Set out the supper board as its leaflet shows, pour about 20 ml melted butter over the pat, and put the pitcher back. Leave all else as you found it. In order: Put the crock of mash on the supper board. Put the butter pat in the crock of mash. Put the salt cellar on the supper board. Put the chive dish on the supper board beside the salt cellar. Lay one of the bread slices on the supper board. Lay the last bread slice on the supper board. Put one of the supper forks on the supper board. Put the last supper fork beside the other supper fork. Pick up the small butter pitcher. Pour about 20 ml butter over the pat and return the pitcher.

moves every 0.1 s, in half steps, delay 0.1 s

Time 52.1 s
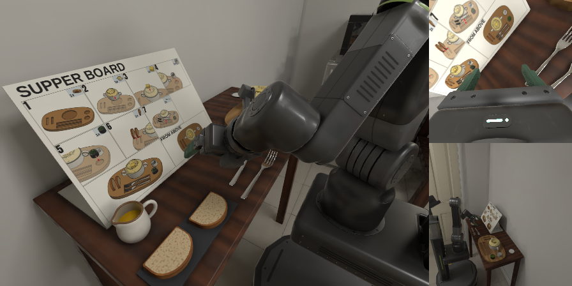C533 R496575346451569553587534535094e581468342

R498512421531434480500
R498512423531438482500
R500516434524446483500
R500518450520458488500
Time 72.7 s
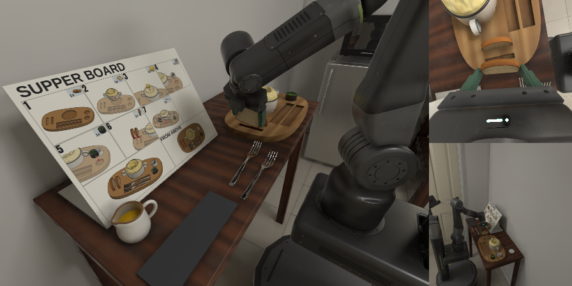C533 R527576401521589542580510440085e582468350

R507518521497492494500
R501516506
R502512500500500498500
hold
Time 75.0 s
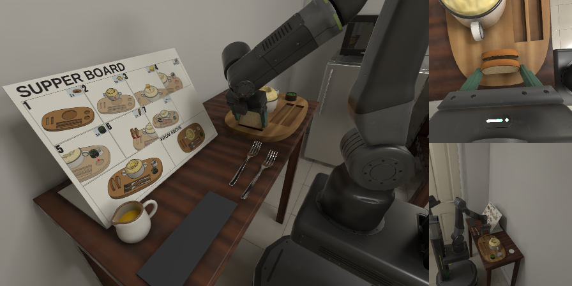C533 R530583407525589539584500446085e575469353

R500506500511498495500
R498506498520500488500
R497508496524500485500
R497506496526500483500
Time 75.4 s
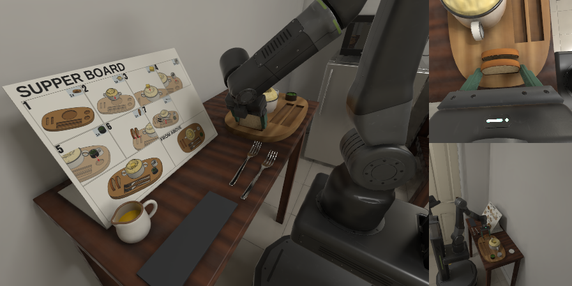C533 R530584407529583547585500447085e569470353

R497506496526500483500
R499506496522500485500
R500502498513500492500
hold
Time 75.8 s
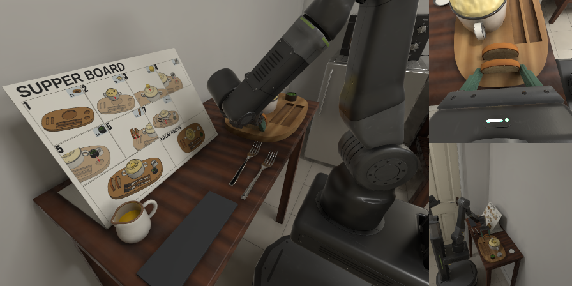C533 R529585406538570561585500447085e559473352

hold
hold
R500500500500500500514
R500500500500500500511
hold
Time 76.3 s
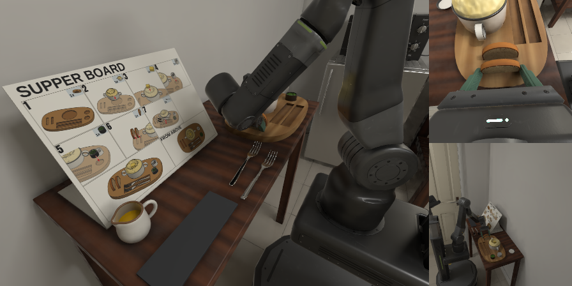C533 R529585406538569561585500447085e559473352

hold
hold
hold
hold
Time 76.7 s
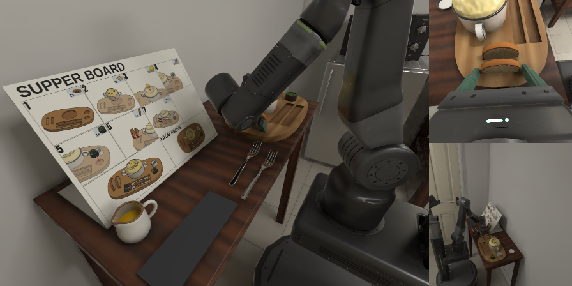C533 R529585406538569561585500447096e559473352

R502500498
R501496496
R497492494
R492482485
R485472474
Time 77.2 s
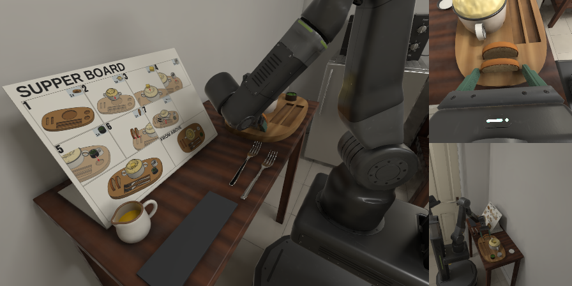C533 R528584405538569561585500447096e560472352

R481466457494500503500
R481466443483500510500
R485476428467498518460
R487490412454496526460
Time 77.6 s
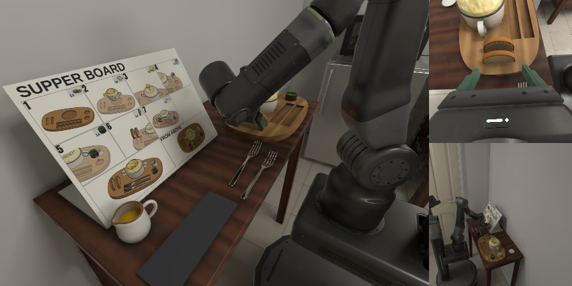C533 R525578397536574557585500447096e567470349

R489502400443496533460
R491510396439496537500
R492514404441496535460
R494518423452496528460
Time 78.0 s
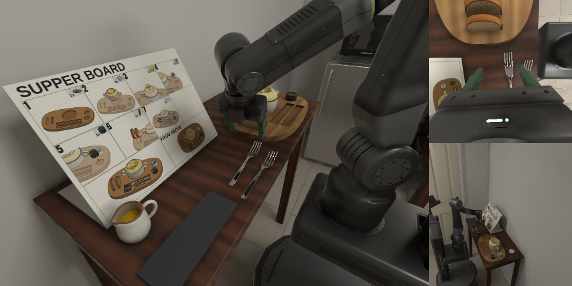C533 R522578374512597521587500450059e590467349

R495520447467498520466
R498520471483500510500
R499518490492500503500
R500516498
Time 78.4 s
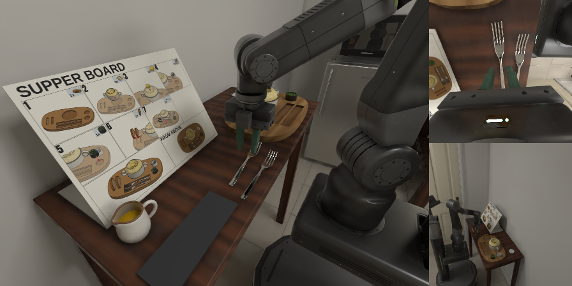C533 R522582364500600501587500452022e593467349

R500510500
R500504500
hold
hold
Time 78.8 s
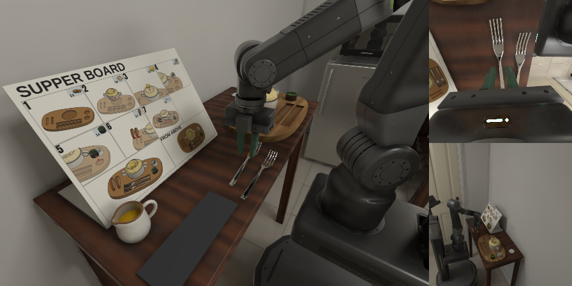C533 R521584364500600500588500452022e591467349

R500500500500500500495
hold
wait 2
R500502500
R500506500
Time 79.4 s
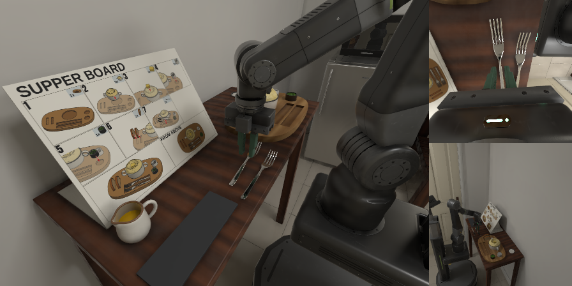C533 R521584364500600500588500452017e591467349

R500514498
R500520498
R500522498
R500522498
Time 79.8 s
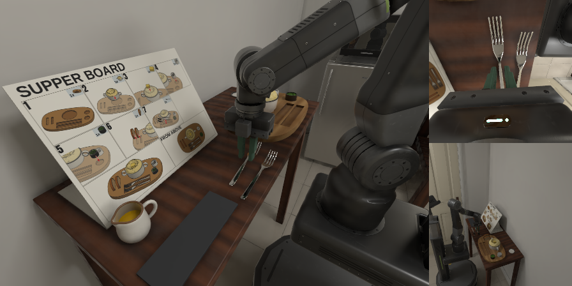C533 R521588363500600500588499452017e588467349

R500518500
R500512500
R500506500500500502483
R500504500
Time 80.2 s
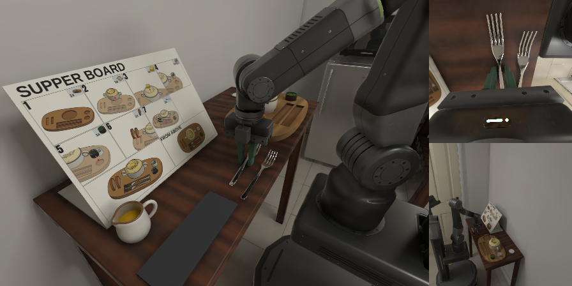C533 R521591363500600500588500452017e585468349

hold
hold
hold
hold
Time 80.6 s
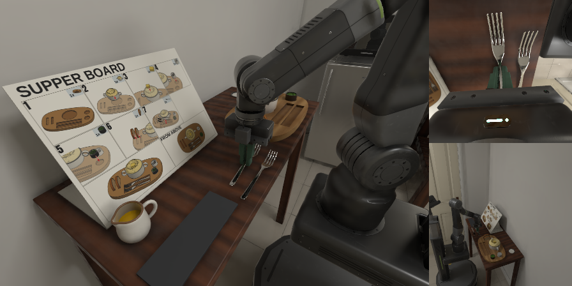C533 R521591363500600500588500452007e585468349

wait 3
R502498500
R502490502
R502482502500502500500
R505470509500512500500
R512460520500524500500
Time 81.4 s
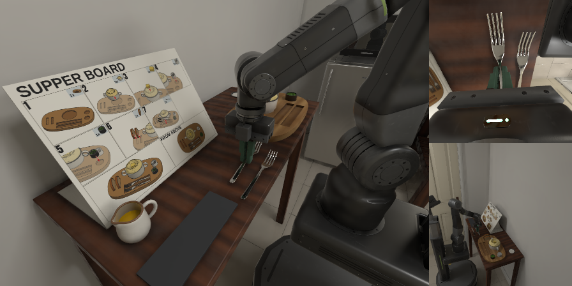C533 R522588364500600500586500449007e589467349

R520458535500542500500
R528460548500560498500
R533464555500570498500
R535466559502574500500
